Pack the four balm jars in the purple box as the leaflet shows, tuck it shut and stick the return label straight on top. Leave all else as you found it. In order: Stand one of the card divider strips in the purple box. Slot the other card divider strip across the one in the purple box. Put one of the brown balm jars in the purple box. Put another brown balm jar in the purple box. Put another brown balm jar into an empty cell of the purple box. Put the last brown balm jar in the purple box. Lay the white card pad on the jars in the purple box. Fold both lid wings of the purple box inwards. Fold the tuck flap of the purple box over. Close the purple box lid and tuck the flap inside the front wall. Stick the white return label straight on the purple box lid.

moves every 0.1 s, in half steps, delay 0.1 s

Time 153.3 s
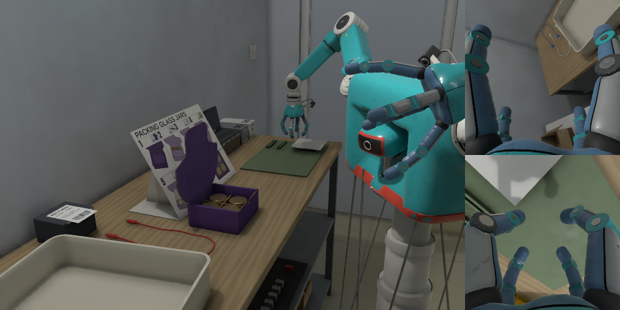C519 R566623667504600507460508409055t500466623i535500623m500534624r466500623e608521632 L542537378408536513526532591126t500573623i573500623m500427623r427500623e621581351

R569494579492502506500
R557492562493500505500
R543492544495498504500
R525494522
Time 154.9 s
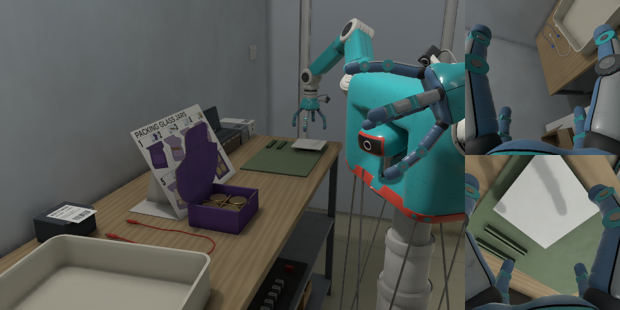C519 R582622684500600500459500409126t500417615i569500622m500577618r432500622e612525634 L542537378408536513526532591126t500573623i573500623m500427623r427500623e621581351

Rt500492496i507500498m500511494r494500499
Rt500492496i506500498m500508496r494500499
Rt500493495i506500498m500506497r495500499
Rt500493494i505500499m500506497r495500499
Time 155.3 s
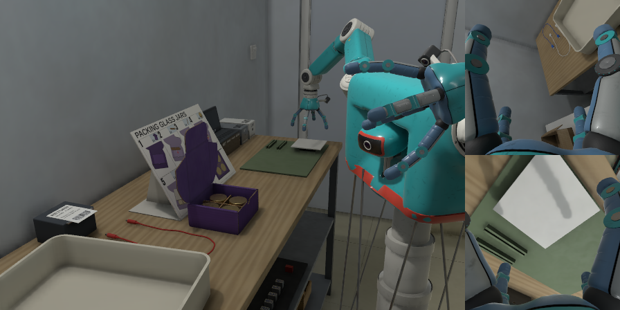C519 R582622684500600500459500409126t500407610i577500620m500589612r425500621e612525634 L542537378408536513526532591126t500573623i573500623m500427623r427500623e621581351

R500502500i503500500
R502524499i503500499m500504498r497500499
R501548497m500504498r496500499
R501558497500502500500m500504497
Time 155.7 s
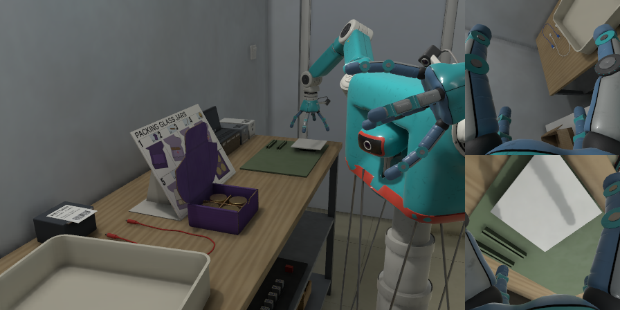C519 R582628683500600500459500409126t500402606i581500619m500595609r421500620e610528635 L542537378408536513526532591126t500573623i573500623m500427623r427500623e621581351

R501556497m500504497r497500499
R501544497
R500532500
R500528500
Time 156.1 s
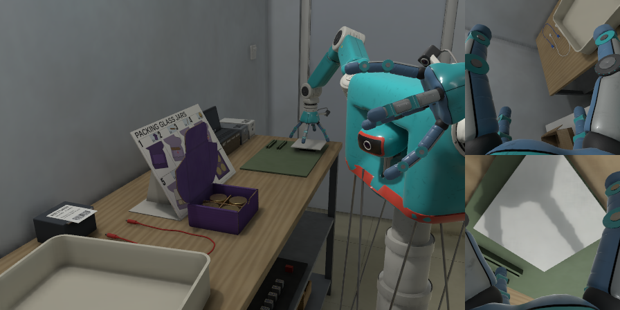C519 R582638683500600500458500409126t500402606i582500619m500599606r418500619e605532638 L542537378408536513526532591126t500573623i573500623m500427623r427500623e621581351

R500524500
R500514500
Rm500500499
hold
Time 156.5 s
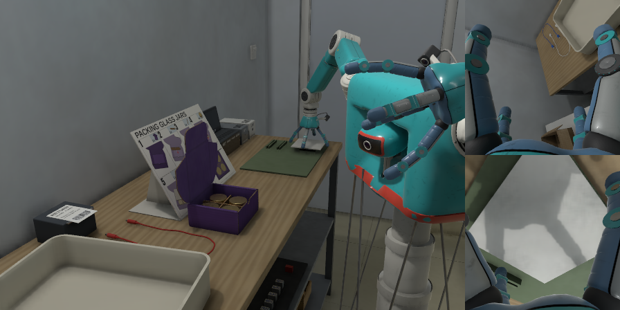C519 R582642683500600500458500409126t500402606i582500619m500598606r418500619e602534639 L542537378408536513526532591126t500573623i573500623m500427623r427500623e621581351

Rm500500499
Ri494500503m500501499r505500502
Ri492500504r506500503
Ri490500504r508500504
Rr508500503
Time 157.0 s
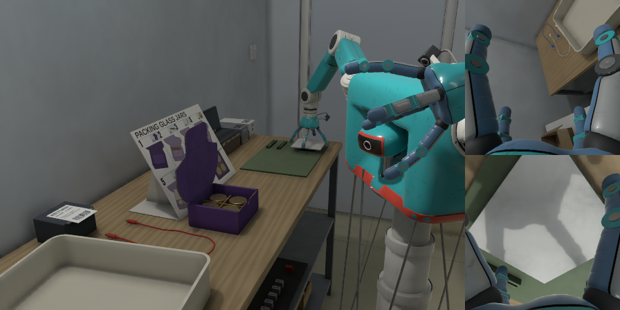C519 R582642683500600500458500409126t500402606i576500621m500597607r422500621e603534639 L542537378408536513526532591126t500573623i573500623m500427623r427500623e621581351

Ri494500502m500501499
Ri494500501r504500501
Rr504500501
Ri494500501r505500501
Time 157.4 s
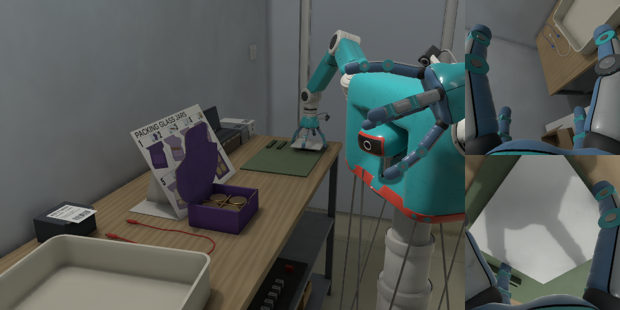C519 R582642683500600500458500409126t500402606i570500623m500597607r428500623e603534639 L542537378408536513526532591126t500573623i573500623m500427623r427500623e621581351

Ri491500502
Ri489500503
hold
Ri491500502r507500502
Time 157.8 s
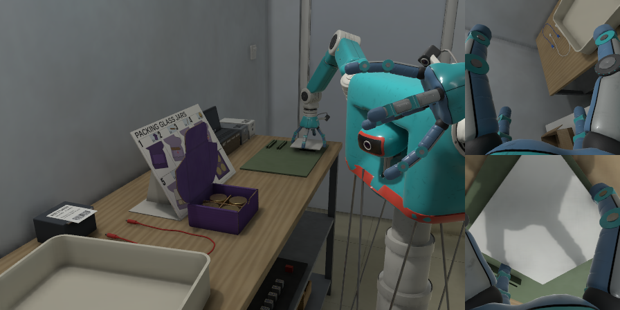C519 R582642683500600500458500409126t500402606i567500623m500597607r427500622e603534639 L542537378408536513526532591126t500573623i573500623m500427623r427500623e621581351

Ri493500502
R500494500
R499478498
R498458496499498498500
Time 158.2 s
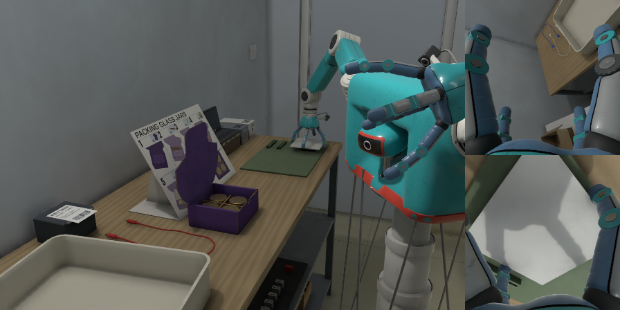C519 R582641683500600500458500409126t500402606i567500623m500597607r427500622e604533639 L542537378408536513526532591126t500573623i573500623m500427623r427500623e621581351

R489450485
R474450470
R457452451499500498500
R443452433498500496500
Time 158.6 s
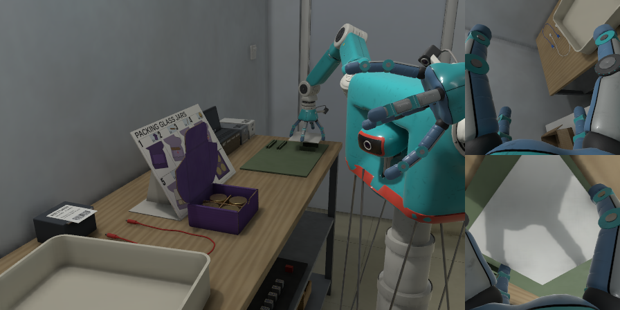C519 R578631678501600500459500409126t500402606i567500623m500597607r427500622e608526635 L542537378408536513526532591126t500573623i573500623m500427623r427500623e621581351

R439458420
R441464414499500498500
R441472410497498499500
R442478407497498497500
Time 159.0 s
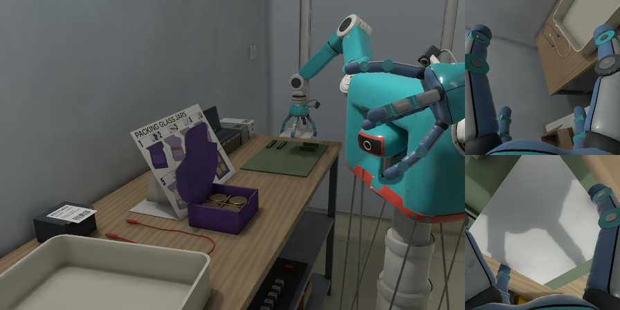C519 R564622660503600500460501409126t500402606i567500623m500597607r427500622e609520632 L542537378408536513526532591126t500573623i573500623m500427623r427500623e621581351

R446482406
R447484403
R447488403
R449490402499500498500
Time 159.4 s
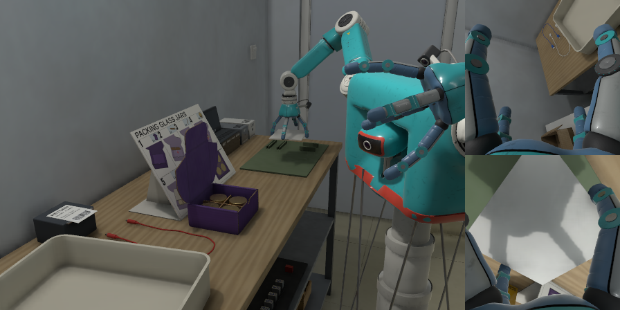C519 R552619639504600499461501408126t500402606i567500623m500597607r428500622e605520632 L542537378408536513526532591126t500573623i573500623m500427623r427500623e621581351

R449492402
R451494401
R452496399497502499500
R452496399
